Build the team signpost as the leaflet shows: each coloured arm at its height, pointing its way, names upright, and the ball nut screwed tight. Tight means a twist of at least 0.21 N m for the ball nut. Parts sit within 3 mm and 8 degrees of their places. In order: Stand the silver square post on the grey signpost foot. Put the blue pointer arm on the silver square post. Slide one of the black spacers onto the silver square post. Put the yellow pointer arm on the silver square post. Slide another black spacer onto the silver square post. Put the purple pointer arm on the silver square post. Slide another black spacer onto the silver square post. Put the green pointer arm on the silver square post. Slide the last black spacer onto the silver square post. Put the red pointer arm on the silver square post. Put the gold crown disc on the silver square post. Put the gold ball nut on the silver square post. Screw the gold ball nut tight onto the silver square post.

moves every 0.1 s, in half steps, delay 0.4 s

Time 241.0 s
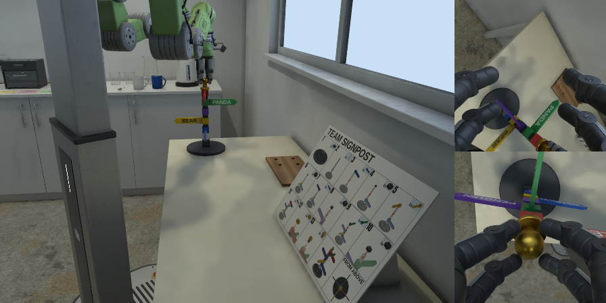C520 R478561624500600500530500405015t518485647i518516647m482515646r482484647e468521550 L478535684557581486568444452055t518536646i518464646m482464647r482536646e418508624

hold
R500500496
R500502496
R499504497
hold
R499498497
hold
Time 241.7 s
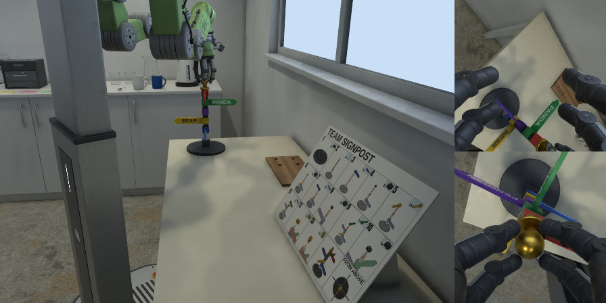C520 R478560624500600500551500414015t518485647i518516647m482515646r482484647e468521551 L478534684557581486568444452055t518536646i518464646m482464647r482536646e418508624

Rt500501500i500498500r500501500
Rt500505500i500495500m500496500r500505500
Rt500505500i500495500
Rt500505500i500494500m500496500r500505500
Rt500505500i500494500m500496500r500505500
Rt500505500i500494500m500495500r500505500
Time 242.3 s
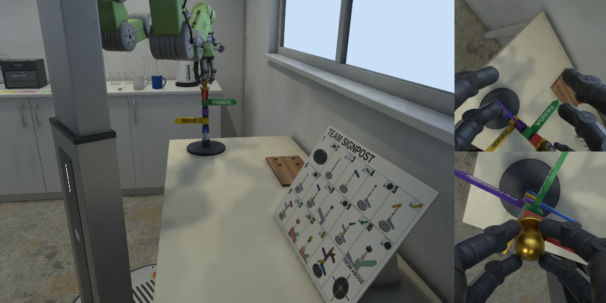C520 R478561624500600500551500414014t518485647i518515647m482515646r482485647e468522551 L478534684557581486568444452055t518536646i518464646m482464647r482536646e418508624

Rt500505500i500494500m500501500r500506500
Rt500508496i500488494m500489495r500512495
Rt500520489i500472483m500472485r500528484
Rt500528482i500461471m500460474r500538472
Rt500529481i500460470m500462473r500537472
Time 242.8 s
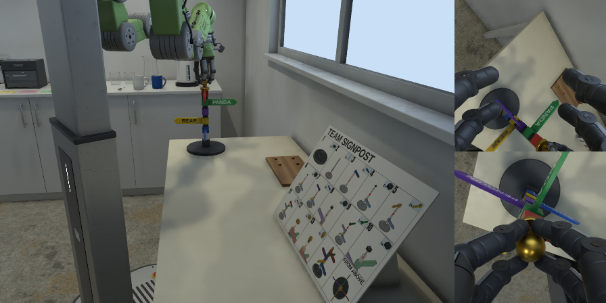C520 R478561624500600500551500414000t518492647i518508648m482510647r482491647e468522551 L478534684557581486568444452055t518536646i518464646m482464647r482536646e418508624

R499496497503522499500
R499496497501556498500
R500496496500584500500
R500496496500600500500
R500496496500606500500
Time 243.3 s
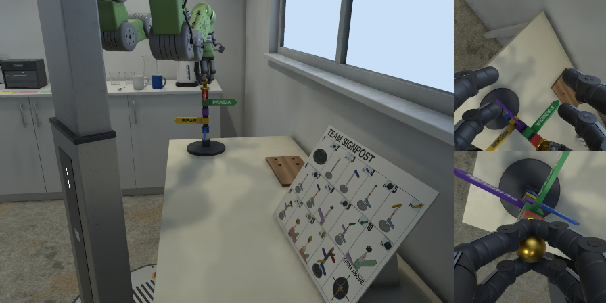C520 R478561624500600500549500413000t519496646i518505646m482506645r482496645e468522550 L478534685557581486568444452055t518536646i518464646m482464647r482536646e418508624

R498496496500608500500
R499496497501608498500
R499496497501608498500
R500496496500608500500
R500496496500608500500
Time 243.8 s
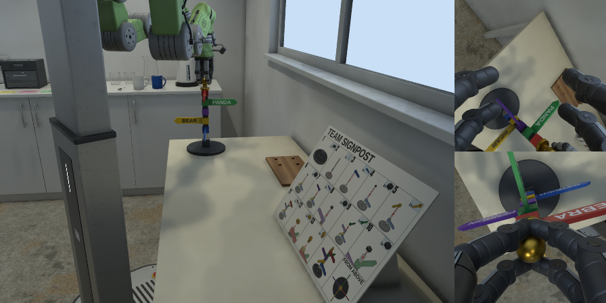C520 R478562624500600499468499405000t519496646i518505646m482506645r482496645e468518549 L478534684557581486568444452055t518536646i518464646m482464647r482536646e418508624

R500496496500608500500
R499496497500608500500
R499496497500608500500e501488503
R498496496500608500500e501500503
R499496495500608500500
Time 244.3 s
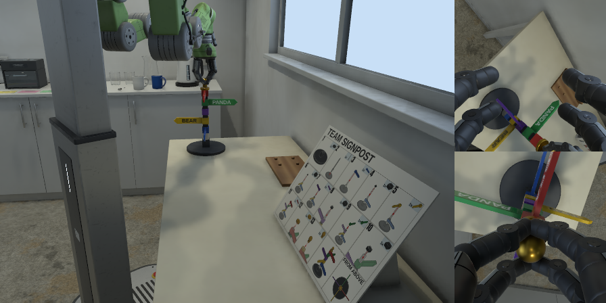C520 R478562624500600499403500476000t519496646i518505646m482506645r482496645e468512548 L478534685557581486568444452055t518536646i518464646m482464647r482536646e418508624

R500496496500608500500e501494503
R500496496500608500500e502502504
R499496497500608500500e501502503
R499496497500608500500e501498503
R498496496500608500500e501494503
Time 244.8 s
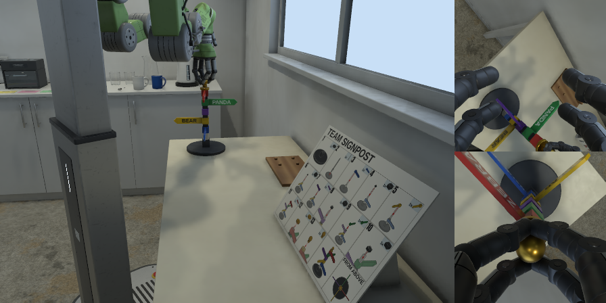C520 R478562624500600499428500569000t519496646i518505646m482506645r482496645e468509547 L478534685557581486568444452055t518536646i518464646m482464647r482536646e418508624

R499496495500608500500e502496501
R500496496500608500500e502500501
R499496497502610501500e501500503
R499496497502610501500e501500503
R500496496500608500500e501500503
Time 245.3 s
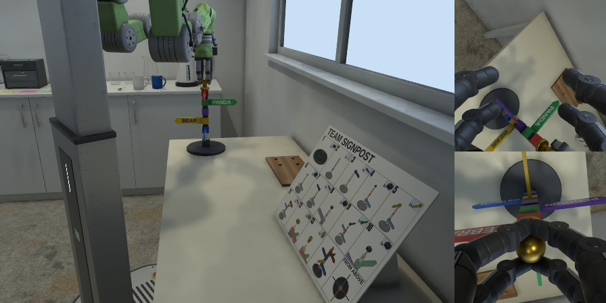C520 R478562624500600499520501598000t519496646i518505646m482506645r482496645e468509547 L478534685557581486568444452055t518536646i518464646m482464647r482536646e418508624

R500496496500608500500e501500503
R498496496501608498500e500500504
R498496496501608498500e501498503
R499496497500592500500
R500496496500570500500
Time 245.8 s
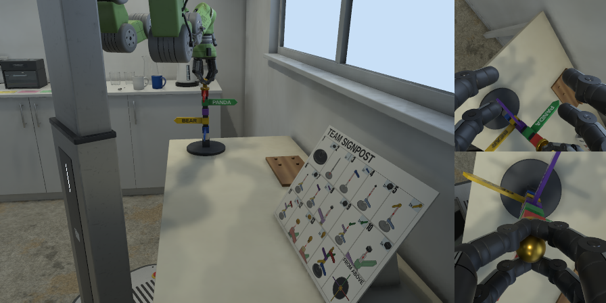C520 R478562624499600500593500536000t519496646i518505646m482506645r482496645e468509547 L478535684557581486568444452055t518536646i518464646m482464647r482536646e418508624

R500494496500542500500
hold
hold
hold
hold
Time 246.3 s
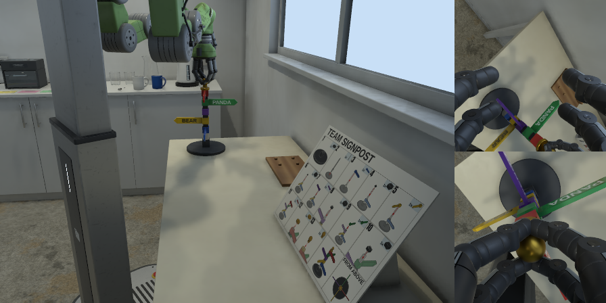C520 R478562624500600500590500457000t519496646i518505646m482506645r482496645e468508547 L478535685557581486568444452055t518536646i518464646m482464647r482536646e418508624

hold
R499492497
hold
R498492496
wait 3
Rt499527482i500461471m500464475r500536473
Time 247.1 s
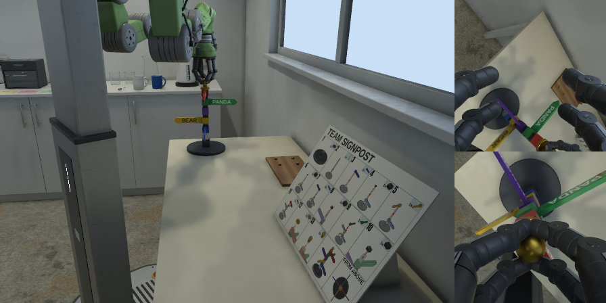C520 R478561624500600500589500454000t519496646i518505646m482506645r482496645e468507547 L478534685557581486568444452055t518536646i518464646m482464647r482536646e418508624

Rt499518489i500472482m500475485r500525484
Rt499501497i500494495m500495497r500504496
Rt499490500i500509500m500508501r500490501
Rt499490501i500510501m500510502r500490501
Rt500492502i500511501m500510502r500489502
Ri500507500m500507501r500494501
R500500496500502500500t500499500i500502500m500502500r500498500
R500500496500494500500m500499500
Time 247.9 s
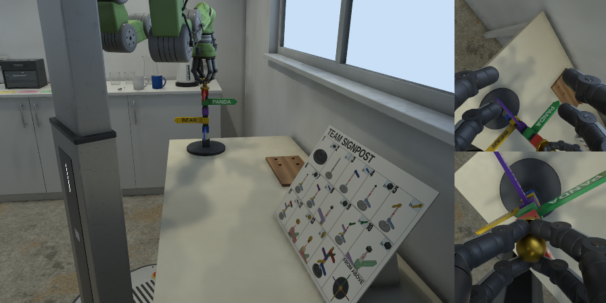C520 R478561624500600500589500454003t519490645i518509646m482510645r482491645e468507547 L478535685557581486568444452055t518536646i518464646m482464647r482536646e418508624

R500500496500464500500i500498500r500501500
R499500497500432500500
R499498497500408500500
R500498496500396500500
R500500496500392500500
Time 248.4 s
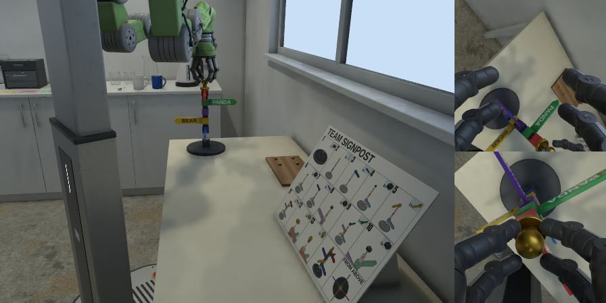C520 R478561624500600500591500458016t518485647i518517647m482516647r482484647e468507547 L478534684557581486568444452055t518536646i518464646m482464647r482536646e418508624

R499500497502390501500
R499498497502390501500
R500498496500390500500
R500498496500390500500
R499498497500390500500
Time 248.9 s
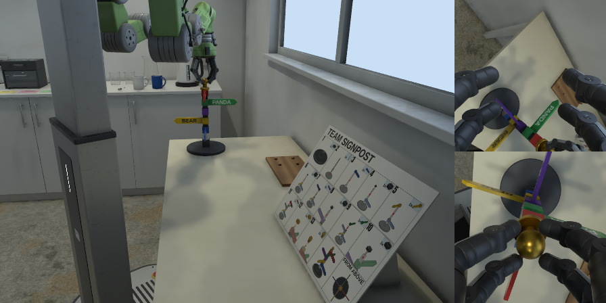C520 R478561624500600500589500545015t518485647i518515646m482515647r482485647e468510548 L478534684557581486568444452055t518536646i518464646m482464647r482536646e418508624

R499500497500390500500
R499500497500390500500
R499498497500390500500
R499498497500392500500
R499498497500392500500
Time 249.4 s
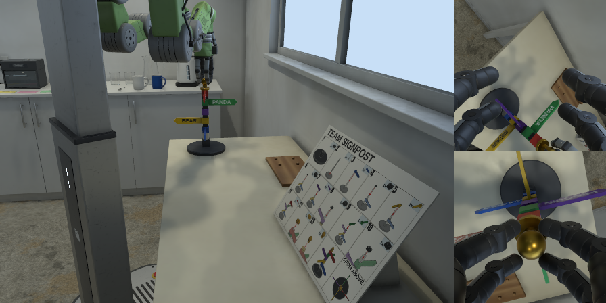C520 R478561624499600500508500600015t518485647i518515646m482515647r482485647e468515548 L478534684557581486568444452055t518536646i518464646m482464647r482536646e418508624

R500498496500390500500e500508504
R500498496500390500500e502500501
R499500497500390500500
R499500497500390500500e500502504
R498498496500390500500e500496500
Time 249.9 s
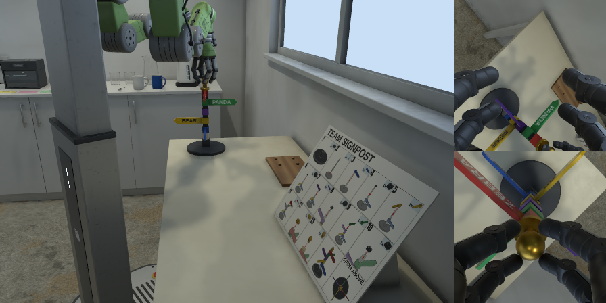C520 R478561624500600499419500559015t518485647i518515646m482515647r482485647e468519550 L478534684557581486568444452055t518536646i518464646m482464647r482536646e418508624

R498498496502392501500e499498502
R499498497502390501500e499502502
R500498496500390500500e499502502
R500498496501390498500e498502503
R499498497500390500500e499504502
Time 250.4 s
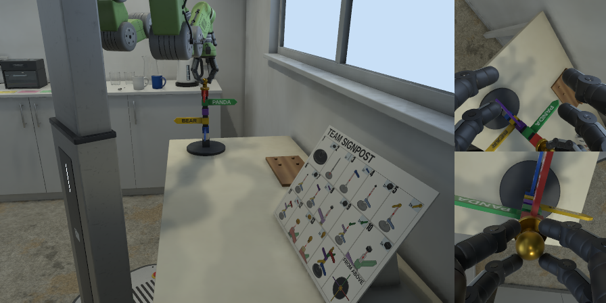C520 R478561624500600499408500462015t518485647i518515646m482515647r482485647e468519550 L478534684557581486568444452055t518536646i518464646m482464647r482536646e418508624

R499498497500390500500e501500503
R500498496500390500500
R500498496502396501500
R500500496502416501500
R499498497500442500500
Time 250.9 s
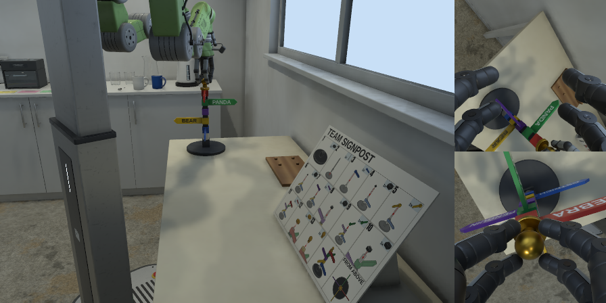C520 R478561624500600499484500401015t518485647i518515646m482515647r482485647e468520550 L478534684557581486568444452055t518536646i518464646m482464647r482536646e418508624

R499498497500470500500
hold
hold
hold
hold
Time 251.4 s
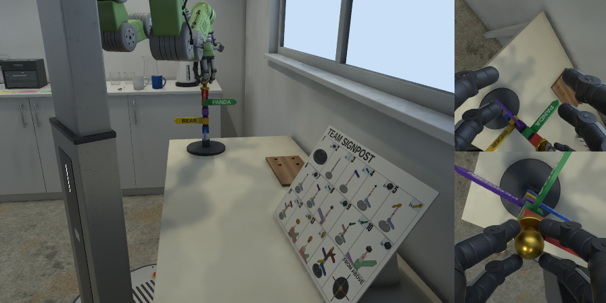C520 R478561624500600500556500417015t518485647i518515646m482515647r482485647e468522551 L478534684557581486568444452055t518536646i518464646m482464647r482536646e418508624

hold
R499500497
R499502497
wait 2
Rm500499500r500501500
Rt500505500i500495500m500495500r500505500
Rm500495500r500505500
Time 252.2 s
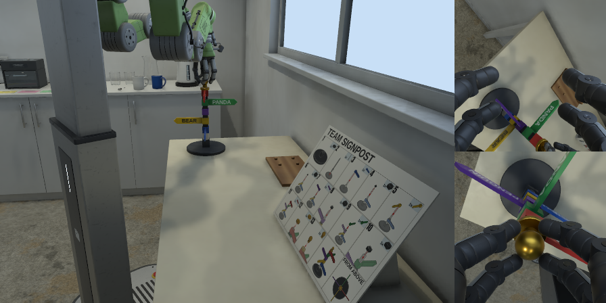C520 R478561624500600500557500418015t518485647i518515646m482515647r482485647e468523551 L478534684557581486568444452055t518536646i518464646m482464647r482536646e418508624

Rt500505500i500495500m500495500r500505500
Rt500505500i500495500m500495500r500505500
Rt500505500i500495500m500494500r500506500
Rt500500499i500494500m500499500r500506500
Rt500506497i500491496m500490496r500510496
Rt500518491i500476486m500475486r500524486
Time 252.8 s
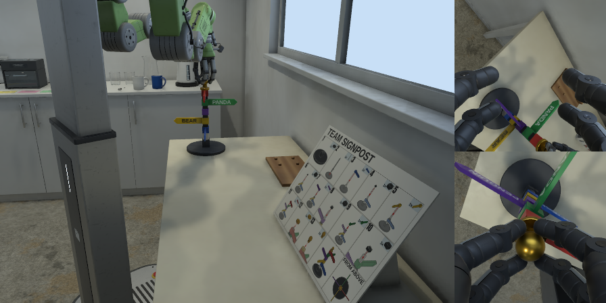C520 R478561624500600500557500418005t518490647i518511647m482511647r482489647e468523551 L478534684557581486568444452055t518536646i518464646m482464647r482536646e418508624

Rt500527484i500465475m500463474r500536474
Rt499527482i500462471m500462471r500539470
R499496497501520498500t499526483i500463472m500463472r500538471
R499494497501552498500
R498494496500580500500
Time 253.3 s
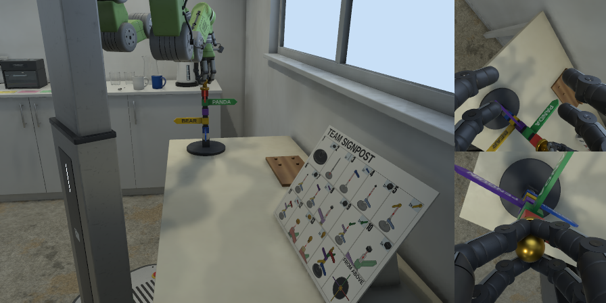C520 R478562624500600500557500418000t519495645i518506646m482505646r482494646e468523551 L478535684557581486568444452055t518536646i518464646m482464647r482536646e418508624

R500494496502600501500
R500494496502608501500
R500496496500610500500
R499496497500610500500
R499494497500608500500
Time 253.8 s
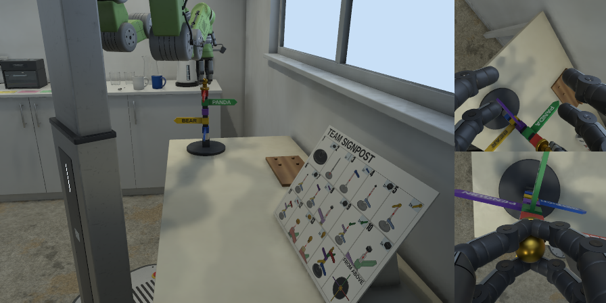C520 R478562624501600500517499401000t519496645i518506646m482505645r482495646e468521550 L478534685557581486568444452055t518536646i518464646m482464647r482536646e418508624

R499494497500608500500
R499496497500610500500
R499496497500610500500
R499496495500610500500
R499496495500610500500
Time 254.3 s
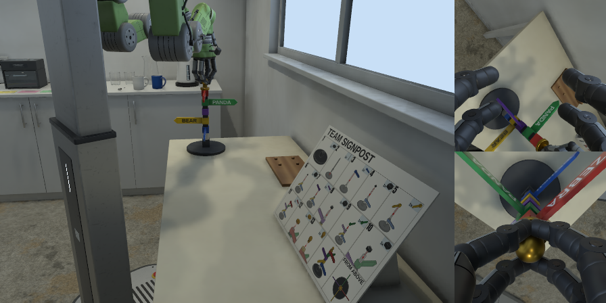C520 R478562624500600500425500433000t519496645i518506646m482505645r482495646e468515548 L478534684557581486568444452055t518536646i518464646m482464647r482536646e418508624

R500496496500610500500e501490503
R499496497500608500500e502498504
R499496497500608500500e501500503
R499496497500610500500e501498503
R500496496500610500500e501500503
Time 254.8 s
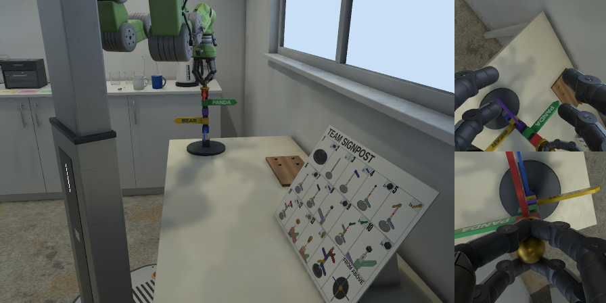C520 R478562624500600499404500529000t519496645i518506646m482505645r482495646e468509547 L478534684557581486568444452055t518536646i518464646m482464647r482536646e418508624

R500494496500610500500e501500503
R499494495500610500500e501498503
R498496496500610500500e501500503
R499496497501610498500e501498503
R500494496501610498500e501498503
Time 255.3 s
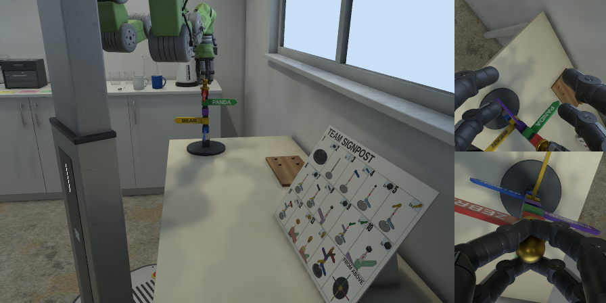C520 R478562624499600499474500597000t519496645i518506646m482505645r482495646e468509548 L478535685557581486568444452055t518536646i518464646m482464647r482536646e418508624

R499494495500610500500e502498501
R499494497502610501500e501498503
R499494497500610500500e501498503
R500494496500610500500e501498503
R498494496501608498500e501498503
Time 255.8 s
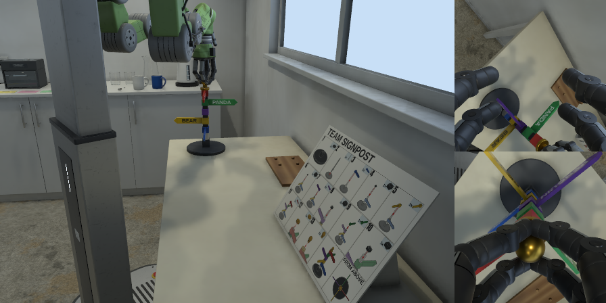C520 R478562624500600500569500572000t519496645i518506646m482505645r482495646e468509547 L478534685557581486568444452055t518536646i518464646m482464647r482536646e418508624

R499494497501594498500
R499494497500574500500e501492503
R500494496500546500500
hold
hold
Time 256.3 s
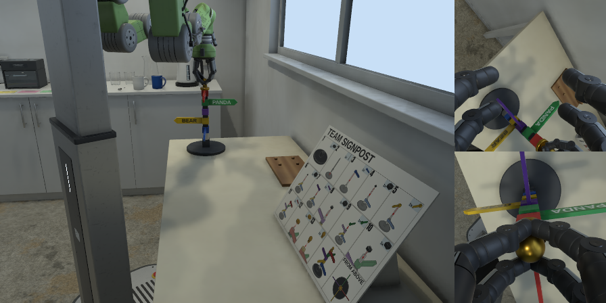C520 R478562624500600500598500481000t519496645i518506646m482505645r482495646e468509547 L478535685557581486568444452055t518536646i518464646m482464647r482536646e418508624

hold
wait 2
R499492495
hold
R499492497
hold
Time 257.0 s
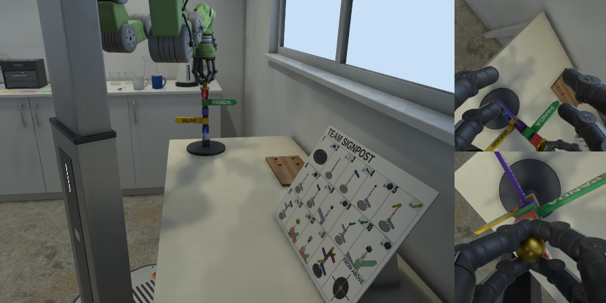C520 R478562624500600500589500455000t519496645i518506646m482505645r482495646e468508547 L478534685557581486568444452055t518536646i518464646m482464647r482536646e418508624

hold
hold
Rt499524484i500464473m500464473r500536472
Rt499516491i500474484m500475484r500526483
Rt499500498i500494496m500495496r500505496
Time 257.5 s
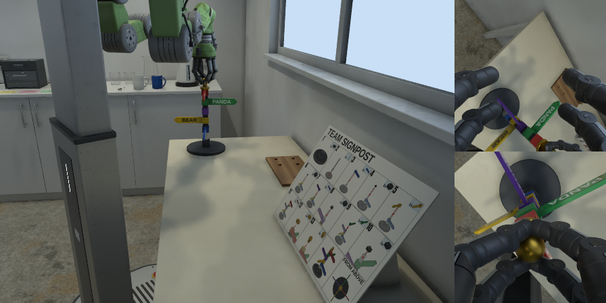C520 R478561624500600500589500455000t519496645i518506646m482505645r482495646e468508547 L478535685557581486568444452055t518536646i518464646m482464647r482536646e418508624

Rt499489502i500508501m500509501r500491501
Ri500510501m500510502r500490501
Rt499491502i500511502m500511502r500490501
R499500495i500506501m500506501
Rt500499500i500502500m500502500r500499500
R500500496500494500500i500499500
R500500496500464500500
R500500496500432500500
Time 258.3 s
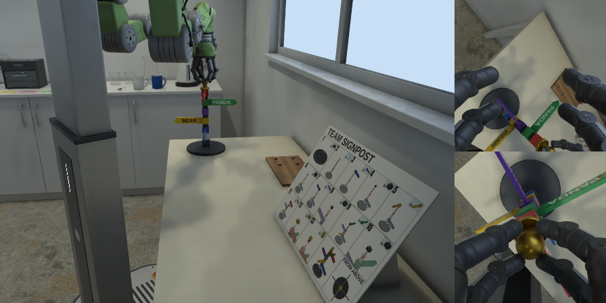C520 R478561624500600500589500455013t518485647i518514647m482514647r482485647e468508547 L478534684557581486568444452055t518536646i518464646m482464647r482536646e418508624

R499498497500410500500
R499498497500398500500
R499498497500394500500
R499498497500392500500
R499498497502392501500
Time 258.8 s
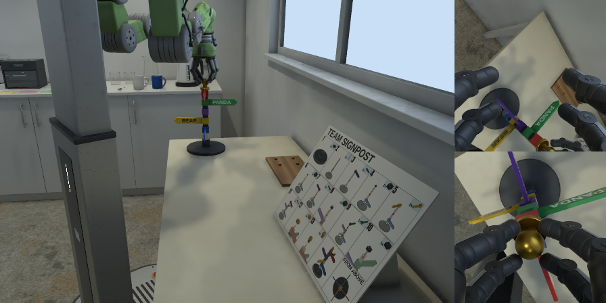C520 R478561624500600500598500480015t518484647i518516647m482516647r482484647e468509547 L478535684557581486568444452055t518536646i518464646m482464647r482536646e418508624

R500500496500394500500
R500500496500394500500
R499498497500392500500
R499498497500392500500
R498498496500392500500
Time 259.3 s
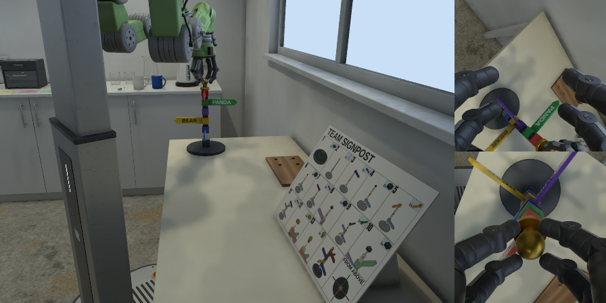C520 R478561624500600501572500570015t518484647i518515647m482516647r482484647e468513548 L478534684557581486568444452055t518536646i518464646m482464647r482536646e418508624

R499498497500392500500
R499498497500392500500
R500498496500394500500
R500500496500394500500e499502506
R499500497500394500500
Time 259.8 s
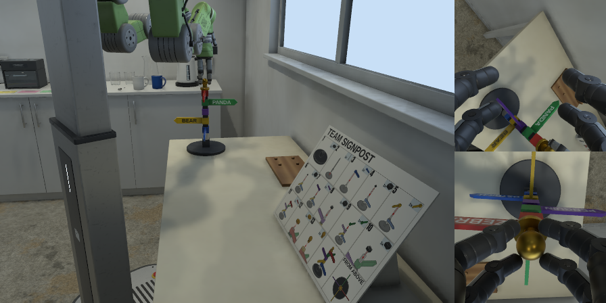C520 R478561624500600500480500598015t518484647i518515647m482516647r482484647e468517549 L478534684557581486568444452055t518536646i518464646m482464647r482536646e418508624

R499498497500392500500e500496504 Le501500503
R498498496500392500500e499494502
R498498496500392500500e499494502 Le501502503
R500500496500392500500
R500498496501394498500
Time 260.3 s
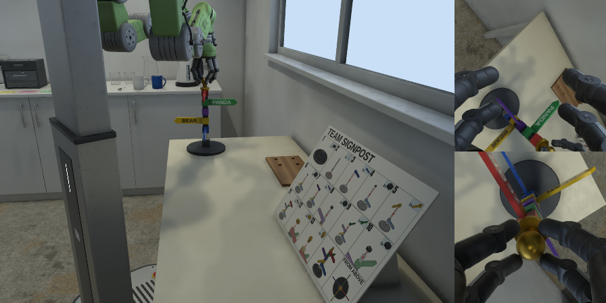C520 R478561624500600500407500537015t518484647i518515647m482516647r482484647e468520550 L478534684557581486568444452055t518536646i518464646m482464647r482536646e418508624

R499498497501394498500
R499498497500398500500
R499498497500416500500
R500500496500442500500
R500498496500470500500
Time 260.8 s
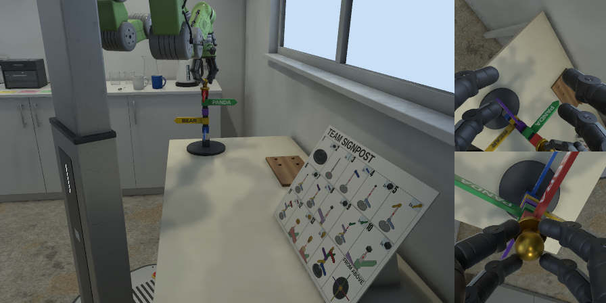C520 R478561623500600499419500441015t518484647i518515647m482516647r482484647e468520550 L478534684557581486568444452055t518536646i518464646m482464647r482536646e418508624

hold
hold
R499498497
hold
hold
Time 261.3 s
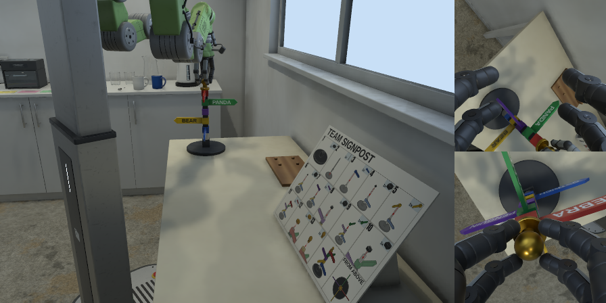C520 R478561623501600499472500404015t518484647i518515647m482516647r482484647e468523551 L478534684557581486568444452055t518536646i518464646m482464647r482536646e418508624

R499500497
R499502497
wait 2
Rt500501500i500499500m500499500
Rt500505500i500494500m500495500r500505500
Rt500505500m500495500
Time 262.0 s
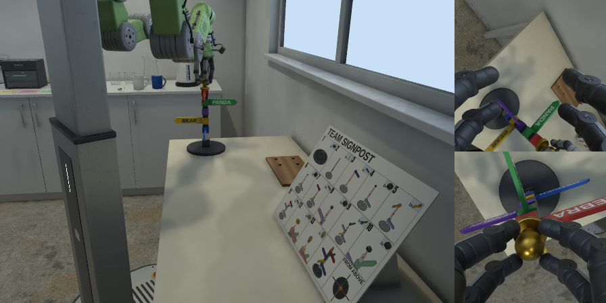C520 R478561624501600499472500404015t518484647i518515647m482516647r482484647e468523551 L478534684557581486568444452055t518536646i518464646m482464647r482536646e418508624

Rt500505500i500494500m500495500r500505500
Rt500505500i500494500m500494500r500505500
Rt500505500i500494500m500494500r500505500
Rt500506499i500499499m500499499r500500499
Rt500513494i500481490m500481491r500519491
Rt500523487i500466479m500467480r500533480
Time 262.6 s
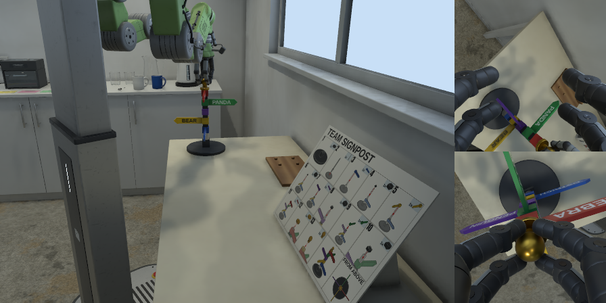C520 R478561624501600499472500404004t518490647i518510647m482511647r482489647e468524551 L478534684557581486568444452055t518536646i518464646m482464647r482536646e418508624

Rt500528480i500458469m500459470r500540471
R499496497t499528482i500460470m500462472
R499496497502520501500t499527482r500537473
R499496497502552501500
R500496496500580500500
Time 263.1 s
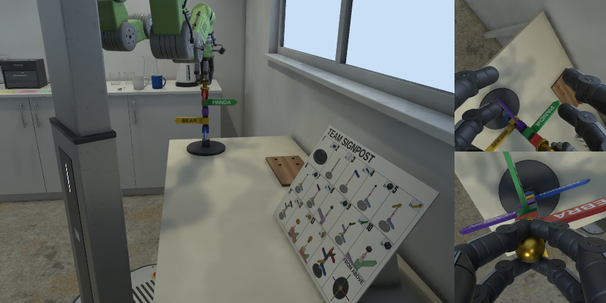C520 R478562624501600499472499404000t519495646i518505646m482505646r482495645e468524551 L478535685557581486568444452055t518536646i518464646m482464647r482536646e418508624

R500496496500596500500
R499496497500602500500
R499496497500602500500
R499496497500602500500
R500496496500602500500
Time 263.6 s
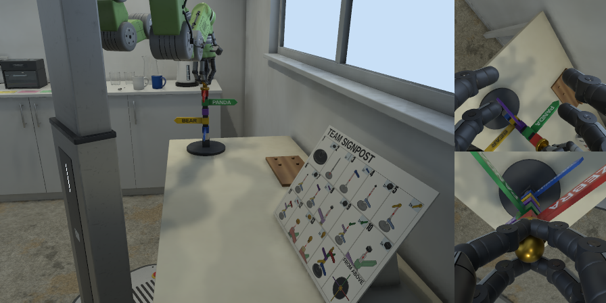C520 R478562624500600499434500425000t519496646i518505646m482505645r482495645e468522550 L478534684557581486568444452055t518536646i518464646m482464647r482536646e418508624

R500496496500604500500
R499496497500604500500
R499496497500602500500
R499496497500602500500
R499496495500604500500
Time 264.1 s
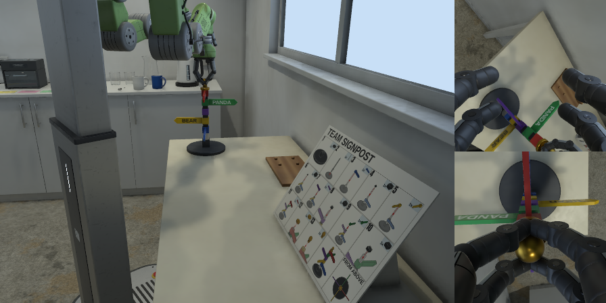C520 R478562624500600499401500510000t519496646i518505646m482505645r482495645e468516549 L478534685557581486568444452055t518536646i518464646m482464647r482536646e418508624

R499496495501604498500
R500496496501604498500e500488500
R499496497500602500500
R499496497502602501500e502494504
R500496496500604500500e501506503 Le502500504
